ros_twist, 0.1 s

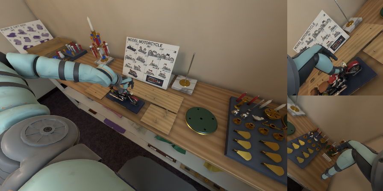R 376 -456 1149, 0 0 -100, 100 0 0, 81, tips 13 -10 103, 18 89 104, 3 90 105. L 426 332 937, 5 -3 -100, -100 5 -5, 15, tips 13 -20 105, 13 -59 106, 6 -37 62. Base. Head 30 44. Camera 126 40 1365, 53 36 -77, 49 -87 -6

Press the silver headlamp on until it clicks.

right_twist: {linear: {x: 0.000, y: 0.000, z: 0.000}, angular: {x: 0.00, y: 0.00, z: 0.00}}
right_gripper: {position: 0.081}
right_thumb: {thumb_x: 0.000, thumb_y: 0.000, thumb_z: 0.000}
right_index: {index_x: 0.000, index_y: 0.000, index_z: 0.000}
right_middle: {middle_x: 0.000, middle_y: 0.000, middle_z: 0.000}
left_twist: {linear: {x: -0.004, y: 0.002, z: -0.001}, angular: {x: 0.00, y: 0.00, z: 0.00}}
left_gripper: {position: 0.016}
left_thumb: {thumb_x: 0.000, thumb_y: 0.000, thumb_z: 0.000}
left_index: {index_x: 0.000, index_y: 0.000, index_z: 0.000}
left_middle: {middle_x: 0.000, middle_y: 0.000, middle_z: 0.000}
cmd_vel: {linear: {x: 0.000, y: 0.000}, angular: {z: 0.00}}
head: {pan: 0.00, tilt: 0.00}
